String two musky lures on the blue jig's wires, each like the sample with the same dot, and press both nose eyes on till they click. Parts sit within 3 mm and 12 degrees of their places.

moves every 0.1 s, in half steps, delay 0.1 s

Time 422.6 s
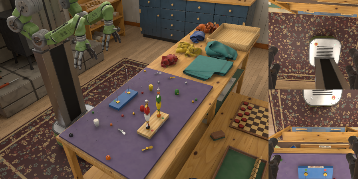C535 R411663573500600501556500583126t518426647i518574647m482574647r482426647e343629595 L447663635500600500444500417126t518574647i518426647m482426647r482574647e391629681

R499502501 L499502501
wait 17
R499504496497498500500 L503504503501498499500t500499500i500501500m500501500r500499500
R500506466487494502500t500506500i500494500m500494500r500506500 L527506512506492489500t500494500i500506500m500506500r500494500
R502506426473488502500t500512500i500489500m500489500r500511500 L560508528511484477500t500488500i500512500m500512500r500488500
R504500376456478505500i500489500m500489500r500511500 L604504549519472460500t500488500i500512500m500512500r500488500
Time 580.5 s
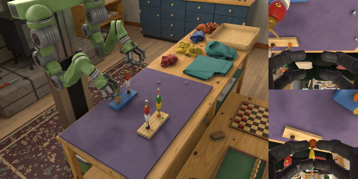C535 R465671500562578489518500598010t518487631i518513630m482507630r482493630e378674540 L502665554548578461563500578023t518520631i518481631m482480630r482519631e434670619

R501442591500544500500 L606568527
R497458589501540499500 L605570528500498497500
R493478572501530499500 L605570528
R494492548500522500500 L606568527501496499500
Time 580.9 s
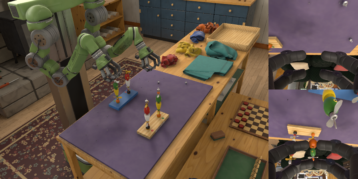C535 R464659518556578471546500589010t518487631i518513630m482507630r482493630e379670543 L525678559549578461562500578023t518520631i518481631m482480630r482519631e441674617

R497506527501512501500 L606566524
R498520514 L607564522
R499520507 L607564522500496497500
R497512503 L608560521
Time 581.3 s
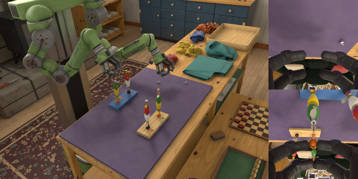C535 R464661523553578467553500585010t518487631i518513630m482507630r482493630e378670543 L550693565549578462561500580023t518520631i518481631m482480630r482519631e453675614

L607558519
L603552518500498497500
R499504501 L584544515500496497500
L561530510
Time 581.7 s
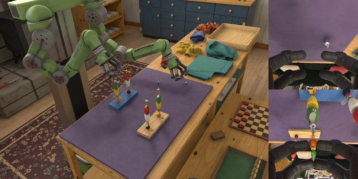C535 R464661523553578467553500585010t518487631i518513630m482507630r482493630e378670543 L570703568550578462560500580023t518520631i518481631m482480630r482519631e467673612

L534518504
hold
hold
L497500500500500500500
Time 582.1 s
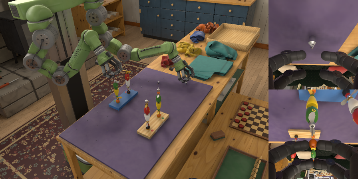C535 R464661523553578467553500585010t518487631i518513630m482507630r482493630e378670543 L576706569551578463559500581023t518520631i518481631m482480630r482519631e470672612

hold
hold
R497510500 L497516497
R496516499 L494528497t500496500i500503500m500503500r500497500
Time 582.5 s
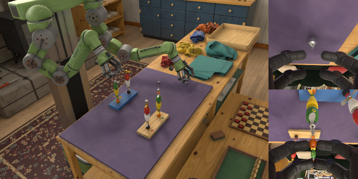C535 R464662523553578467553500585010t518487631i518513630m482507630r482493630e377670543 L576707569551578463559500581023t518520631i518481631m482480630r482519631e471672612

R496520499 L494536500t500493500i500505500m500505500r500495500
R496522499i500499500 L497532500t500494500r500495500
R497526500t500501500m500499500r500501500 L499522501t500496500i500505500m500505500r500495500
R499528501t500499500i500501500m500501500r500499500 Lt500498500i500505500m500505500r500495500
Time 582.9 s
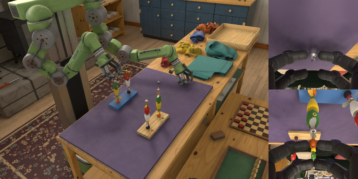C535 R464665523553578467553500585010t518487631i518513631m482507630r482493630e375672543 L576713569551578463559500581013t518514630i518485630m482484630r482515631e470674612

R499520501t500498500m500502500r500498500 Lt500498500m500505500r500495500
Rt500497500i500502500m500503500r500497500 Lt500502500i500500501m500505500r500495500
Rt500497500i500503500m500503500r500497500 Li500499500m500505500r500495500
Rt500495500i500506500m500507500r500493500 Lm500505500r500495500
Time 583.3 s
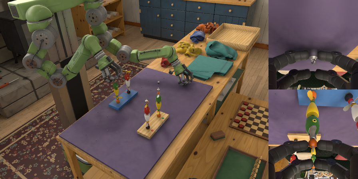C535 R464668523553578467553500585015t518484631i518515631m482509630r482491630e374673543 L576713569551578463559500581012t518514630i518486631m482491630r482509631e470673612

Rm500510500r500490500 Lm500505500r500495500
R497504500i500503500 Lt500499500i500502500m500501499r500498499
Lt500498500i500503500m500501499r500498498
hold
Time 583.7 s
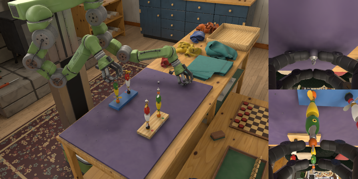C535 R464669523553578467553500585023t518480631i518519631m482518630r482482630e374673543 L576713569551578463559500581012t518514630i518486630m482493631r482506631e470673612

R497498500i500501500m500502501r500498501 L497502500
R489486506t500497500i500504500m500504501r500496501 L497488500t500498500i500503499m500502499
R478472512 L493472499
R465458511m500503500r500497500 L474456490
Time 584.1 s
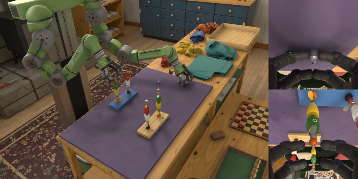C535 R462665524553578467553500585028t518478631i518522631m482522631r482478631e373672543 L576710569551578463559500581010t518513631i518487631m482493630r482506630e470673612

R456454500i500501500 L451454479
R459468468500502500500 L426448468500498500500
R470492432500504500500 L408446459
R483518400500504500500 L399444453500498500500
